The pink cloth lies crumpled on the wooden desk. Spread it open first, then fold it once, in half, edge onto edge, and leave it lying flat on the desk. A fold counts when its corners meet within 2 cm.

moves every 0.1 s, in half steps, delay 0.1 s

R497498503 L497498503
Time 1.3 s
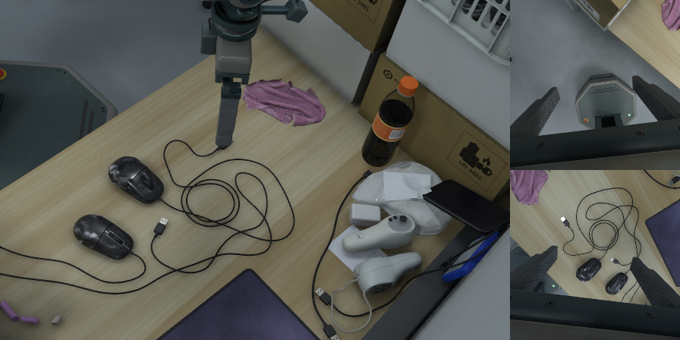C555 R510705420500600500502500400128e431617395 L506700550500600500502500400128e491647632

R497496500
R496496499500502500500
R492496494500504500500 L499498502
R489496488498506499500
R485496480498508499500
R481496473500512497500
R476496467501516498500
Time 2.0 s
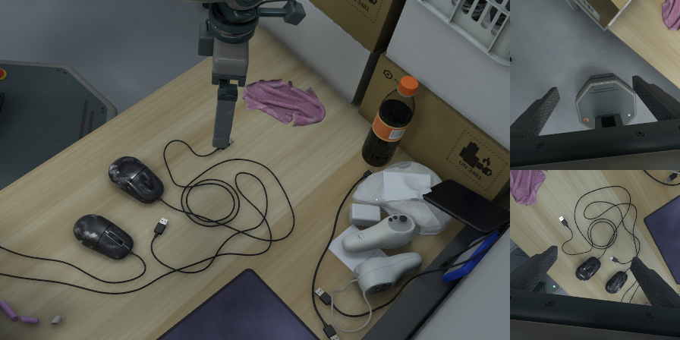C555 R509705418500600500500500400128e429617394 L506700550500600500502500400128e491647632

R469496462501518498500
R466498456500520500500
R460502454500522500500
R457504451503524500500
R454508452503526500500
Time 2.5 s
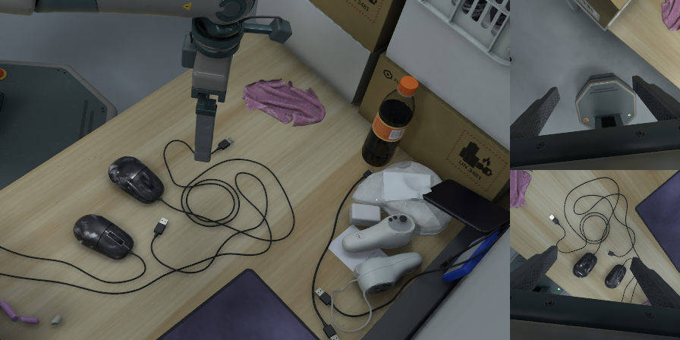C555 R505705411501600501489501401128e422620390 L506700550500600500502500400128e491647632

R452514452504528501500
R449518455504530501500
R448524459506532502500
R450530463507532501500e453556469
R450536469507530504500e456564469
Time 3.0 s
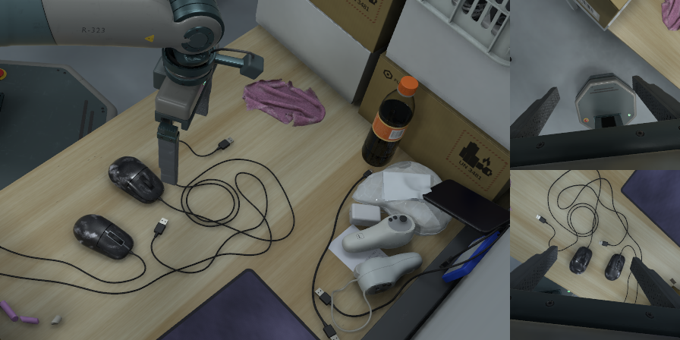C555 R495708401502600504469504405128e411628383 L506700550500600500502500400128e491647632

R454542477510530503500e459574468
R457548485510528503500e469578472
R461552496511528506500e471582473
R466556506511526506500e481588476
R474558515511524506500e487592479
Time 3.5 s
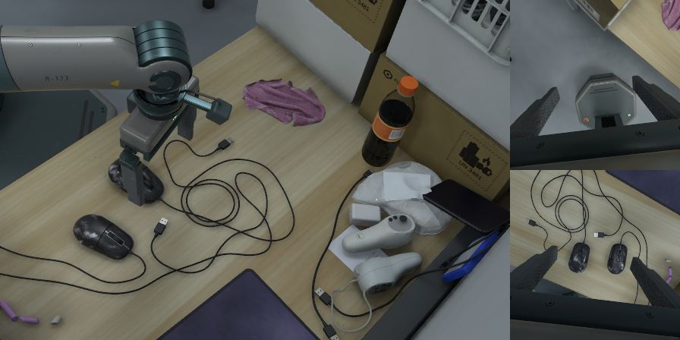C555 R487716396501599510451510414128e402642377 L506700549500600500502500400128e491647632

R481560526511522506500e497596482
R489558535511520506500e507600485
R497558544511518509500e517602488
R505554554509516508500e530604492
R513552560509512508500e537606497
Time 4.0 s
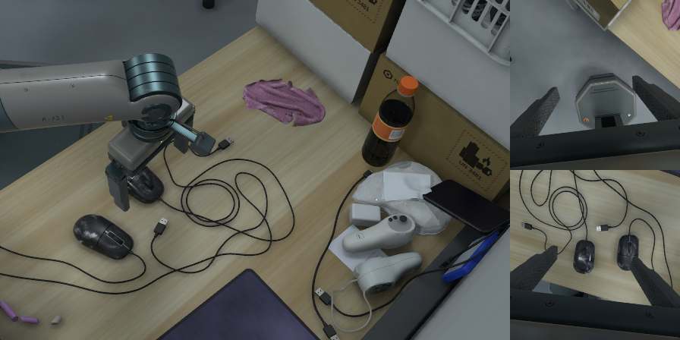C555 R484728400499598518438513423128e400659374 L506700550500600500502500400128e491647632

R519546568508510506500e547600500
R525540573506508505500e555594506
R531532578503506505500e564584511
R536524582e572572516
R540518583499502504500e580560520
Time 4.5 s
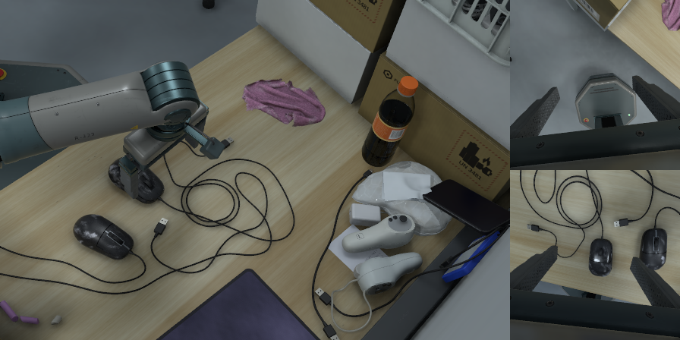C555 R487737411496597523432514428128e408676374 L506700549500600500502500400128e491647632

R542510581497500503500e585548523
R542504581495500503500e589542527
R543498580493498499500e584532528
R543492577491498498500e588522532
R542488574491498498500e587514533
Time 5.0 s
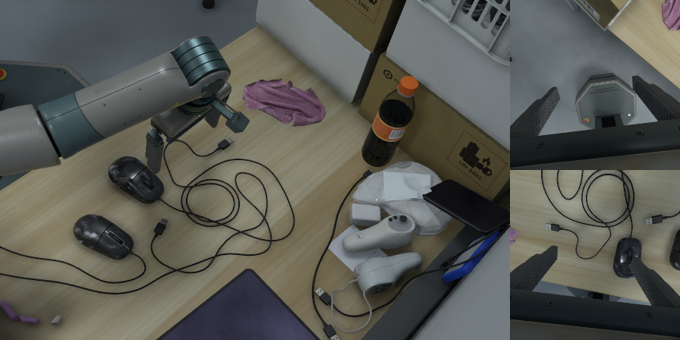C555 R496740428493598521431511429128e424686378 L506700550500600500502500400128e491647632

R539484569488498498500e584508533
R537480565488498498500e581500534
R535476561488498495500e576496534
R534474557488498495500e571490533
R530474551488498493500e564490532
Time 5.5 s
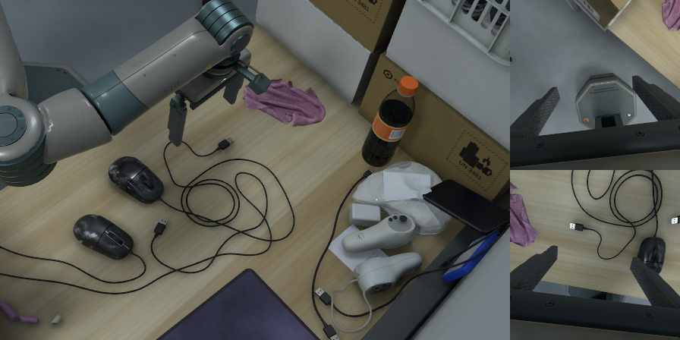C555 R504738441494599514432506427128e439687384 L506700550500600500502500400128e491647632

R527474546487498494500e558488530
R524476540489498494500e551484527
R522476536489498494500e548484527
R518478531491498495500e542486525
R515480526491500495500e538488524
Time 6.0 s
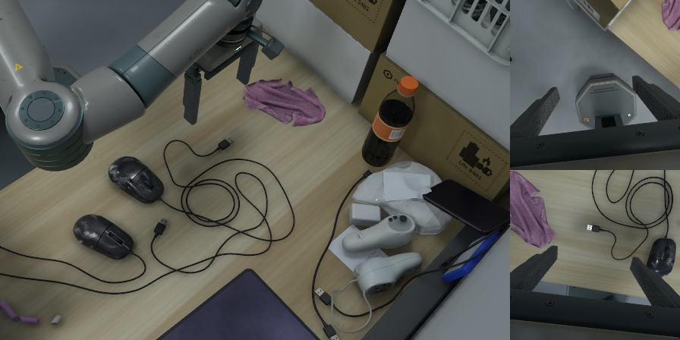C555 R509733450498600506433503426128e450684390 L506700550500600500502500400128e491647632

R512482520493500496500e528488516
R507486516e521488512
R505488512497500497500e517494511
Re509498508
R501494506498500499500
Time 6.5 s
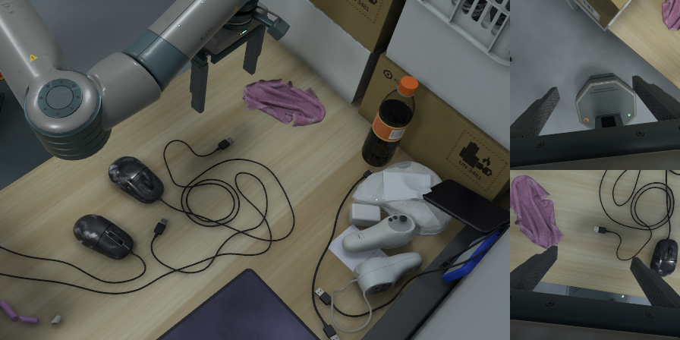C555 R512731453500600501433501426128e455682393 L506700550500600500502500400128e491647632

hold
hold
hold
R497498500
hold
hold
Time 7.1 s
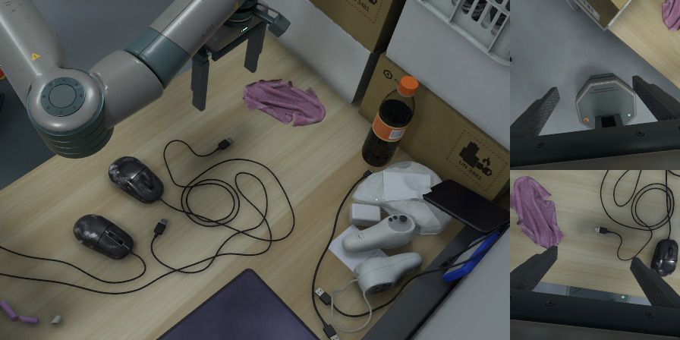C555 R512730454500600501433501426128e456682393 L506700550500600500502500400128e491647632

R496496502
hold
hold
R496496502
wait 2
R519518527500500500460
R542540553500500500460
R561558577500500500461
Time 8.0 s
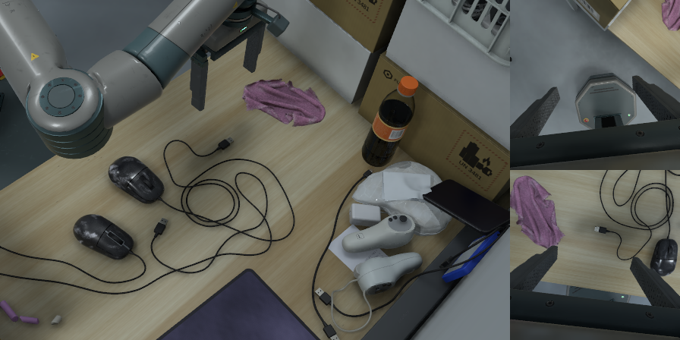C555 R512730454500600501433501426116e456682393 L506700550500600500502500400128e491647632

R570566584
R572566586
R569568586 L496498502
R569566586
R567564582e564532582
